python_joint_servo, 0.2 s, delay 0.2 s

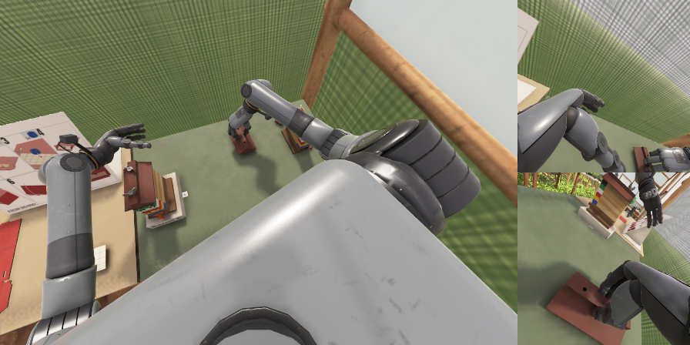R joints 18 34 -16 85 70 -76 -65, 546 -239 49, 0 0 -100, 22 98 0, 19, tips 16 27 123, 25 62 124, 6 62 124, -13 41 58. L joints 17 28 -15 99 67 -53 50, 616 88 211, -9 -91 -39, -97 -2 25, 96, tips 17 13 122, 29 -106 123, 6 -107 125, -18 -107 121. Torso joints 760. Base. Camera 100 -34 692, 35 -24 -91, -57 -83 0
right.servo_j([0.311, 0.590, -0.280, 1.480, 1.228, -1.332, -1.136])
right.gripper.move(0.019)
right.move_thumb(0.016, 0.027, 0.123)
right.move_index(0.025, 0.062, 0.124)
right.move_middle(0.006, 0.062, 0.124)
right.move_ring(-0.013, 0.041, 0.058)
left.servo_j([0.291, 0.490, -0.268, 1.730, 1.174, -0.925, 0.865])
left.gripper.move(0.096)
left.move_thumb(0.017, 0.013, 0.122)
left.move_index(0.029, -0.106, 0.123)
left.move_middle(0.006, -0.107, 0.125)
left.move_ring(-0.018, -0.107, 0.121)
torso.move(0.760)
base.move(0.000, 0.000, 0.000)

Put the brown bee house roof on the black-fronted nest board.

right.servo_j([0.359, 0.686, -0.183, 1.523, 1.317, -1.459, -1.102])
right.gripper.move(0.004)
right.move_thumb(0.019, 0.047, 0.117)
right.move_index(0.024, 0.050, 0.121)
right.move_middle(0.006, 0.054, 0.121)
right.move_ring(-0.013, 0.042, 0.057)
left.servo_j([0.290, 0.490, -0.268, 1.732, 1.174, -0.925, 0.865])
